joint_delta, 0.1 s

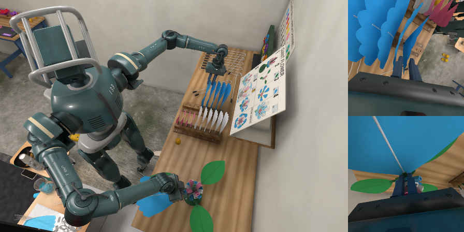R joints 91 19 -122 86 -98 39 -152, 525 -30 907, 25 26 -93, -72 70 0, 9. L joints 84 89 -92 71 -74 92 -81, 332 593 1019, -8 -28 -96, -87 -44 20, 17. Torso joints 484. Base. Camera 665 -245 1877, -35 47 -81, 83 56 -3

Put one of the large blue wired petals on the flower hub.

R495492504486507501492491 L497501498502502495500500 B500500500
